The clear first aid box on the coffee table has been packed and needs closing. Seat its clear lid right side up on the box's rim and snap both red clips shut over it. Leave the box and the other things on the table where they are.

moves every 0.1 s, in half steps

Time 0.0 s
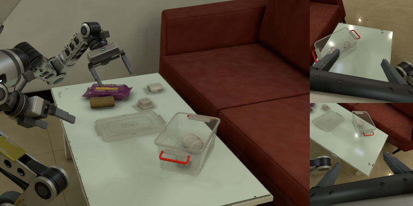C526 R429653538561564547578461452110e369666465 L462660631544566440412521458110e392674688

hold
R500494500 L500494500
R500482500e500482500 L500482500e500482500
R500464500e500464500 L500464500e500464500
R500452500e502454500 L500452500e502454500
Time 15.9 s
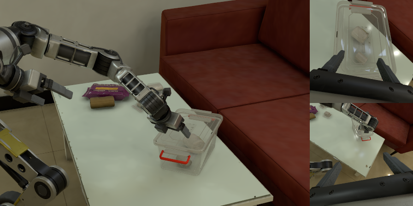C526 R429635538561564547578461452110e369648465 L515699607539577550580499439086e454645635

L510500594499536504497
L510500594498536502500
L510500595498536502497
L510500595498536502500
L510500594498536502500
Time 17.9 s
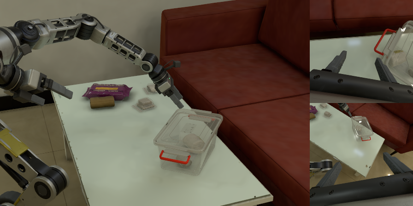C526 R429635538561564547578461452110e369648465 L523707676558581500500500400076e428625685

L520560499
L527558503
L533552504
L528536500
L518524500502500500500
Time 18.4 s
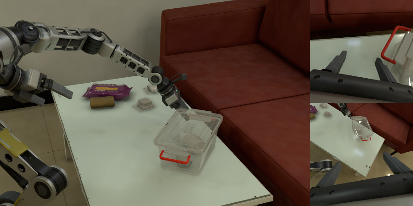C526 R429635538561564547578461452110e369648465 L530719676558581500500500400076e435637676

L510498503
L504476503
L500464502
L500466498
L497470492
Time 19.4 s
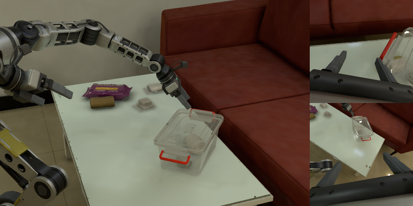C526 R429635538561564547578461452110e369648465 L530705674558581500500500400076e432630681

L513462476498500500500
L523486457
L530498448498500500500
L530498450498500500500
L530500448498500500500
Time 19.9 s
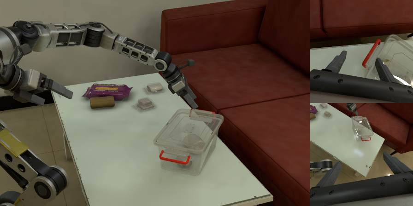C526 R429635538561564547578461452110e369648465 L536700663558581499500499400076e436631677

L528504448
L528504448498500500500
L528506452
L518512469
L505522489
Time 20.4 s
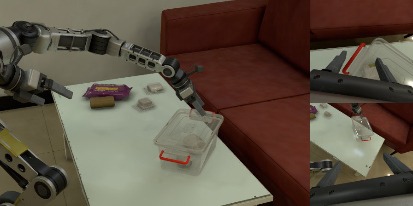C526 R429635538561564547578461452110e369648465 L542702652558581498500498400076e443636667

L500532500
L498540500
L498542500
L496546501
L496546497507500505500
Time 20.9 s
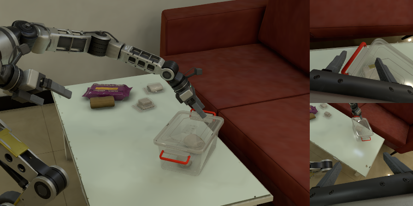C526 R429634538561564547578461452110e369648465 L543704652560580495500494400075e443638666

L497544492513500504490
L497544488515500506500
L495544493517500508489
L495544491517500508500
L495546495519500508492
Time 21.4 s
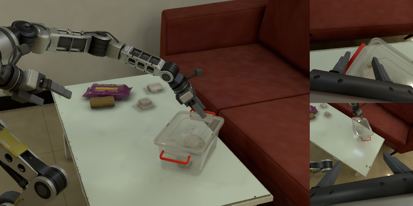C526 R428634537561564547578461452110e369648465 L543704649561579500500500400057e444637666

L495546493519500508500
L495546495517500506490
L493548493
L493550493
hold
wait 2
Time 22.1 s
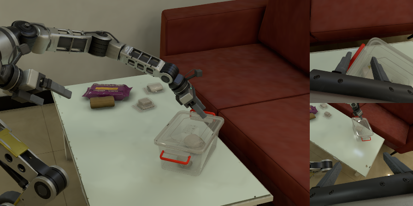C526 R428634537561564547578461452110e369648465 L543703649562579504500505400051e444637665

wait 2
L496542497509498509510
L496534502
L496518502
L496498502
L495478505503500506500
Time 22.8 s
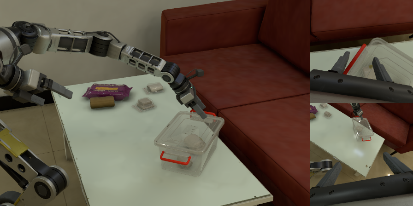C526 R429635538561564547578461452110e369648465 L543703649560580505500506400061e444637665

L492462501494502503500
L468470474494506499500
L442490441498510496503
L429500420498514496500
L429500414498514496500
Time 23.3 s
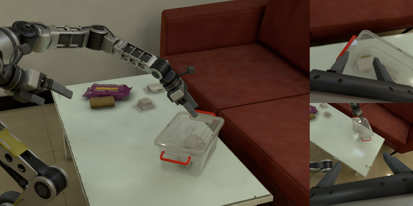C526 R429634538561564547578461452110e369648465 L534697641560580500495504400064e439633673

L427502415498514496500
L429504414498514496503
L429506414498514496500
L429506414498514496500
L429504414498514498500e505506493
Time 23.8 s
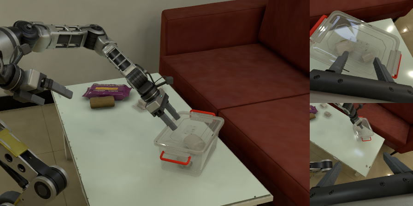C526 R429634538561564547578461452110e369648465 L513698615563577489481502402067e437634675

L429504414498514498503
L431504416498514496500
L433508420498514496500
L436508423496512497500
L438508425496512499500
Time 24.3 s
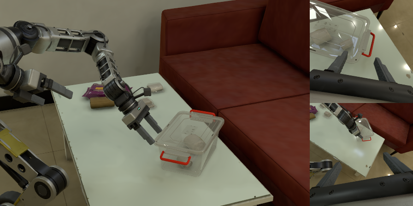C526 R429635538561564547578461452110e369648465 L497699595563575481470501405070e439639670

L440506427498512498500
L443506435498512498500
L465504460
L488502485500502498500
hold
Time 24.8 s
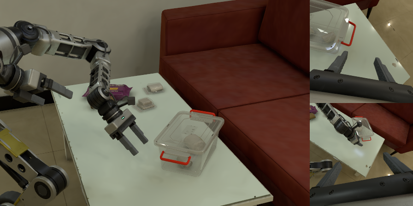C526 R429635538561564547578461452110e369648465 L484700580563573474462500407070e442645664

hold
L512524498500502500500
L522548495500504500500
L523562493
L523564493
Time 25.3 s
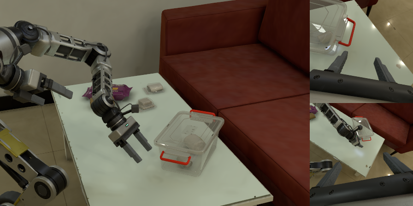C526 R429635538561564547578461452110e369648465 L487707579563573473460500408070e442648662

L529560488
L532550484
L528534484
L519520492
L509496495
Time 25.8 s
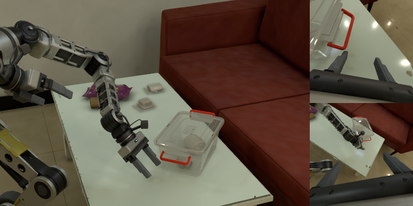C526 R429635538561564547578461452110e369648465 L495720576563573473460500408070e442653655

L504474498
L500464500
L500466502
L503468506
L505470507
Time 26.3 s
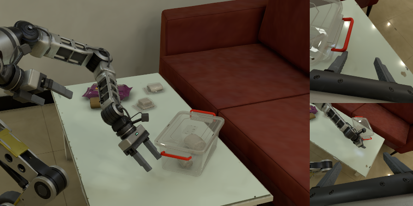C526 R429635538561564547578461452110e369648465 L495713576563573473460500408070e443650657

L505472509
L503468508
L503456506
L509448505
L537462522
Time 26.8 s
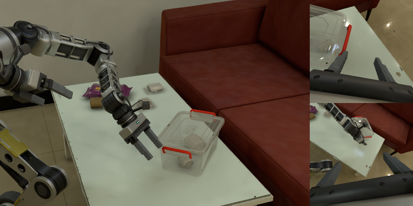C526 R429635538561564547578461452110e369648465 L497702578563573473460500408070e444645660

L570482542
L585498552
L581506548
L550514530
L517522510
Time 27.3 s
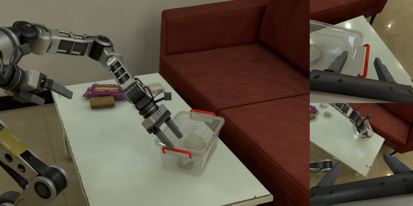C526 R429635538561564547578461452110e369648465 L515701589563573473460500408070e445640663

L500530500
L498532500
L496532501
L496536502
L499536504497500506500
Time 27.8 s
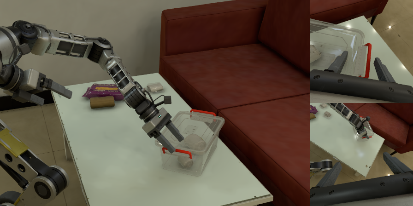C526 R429634538561564547578461452110e369648465 L515704588565571473460502408070e444642662

L501536508493500509491
L502534512491500511500
L497536508491502511492
L497536510493500511500
L495536507492500513493
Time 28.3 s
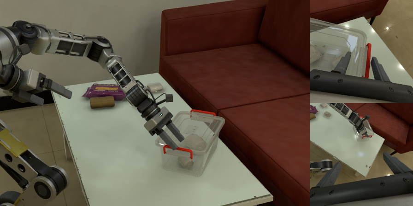C526 R429634538561564547578461452110e369648465 L516703590564570470460497408053e443642664

L497536508
L495538507495500511492
L495538509
L495540509
hold
hold
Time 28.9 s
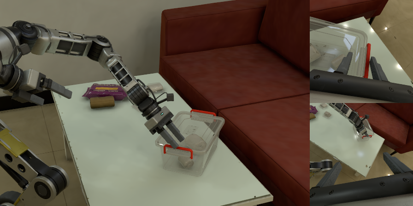C526 R429634538561564547578461452110e369648465 L517703591563570468461494408046e443641664

L497534504497502510510
L496526501
L496514501
L496498501
L494480501502500504500
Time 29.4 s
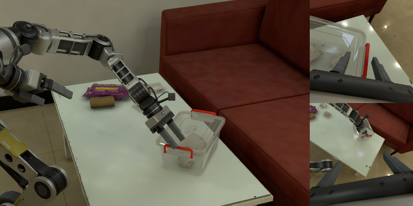C526 R429635538561564547578461452110e369648465 L517702591561573468460493409056e444640664

L492456497506500499500
L478432499506500499500
L462418505502500500522
L451420512
L444428519500500500536
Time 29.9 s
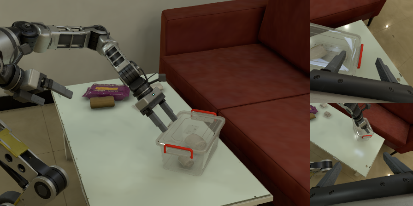C526 R429634538561564547578461452110e369648465 L508684592561573470460496408093e441633671

L438434522
L438442522
L461466513
L486488504
hold
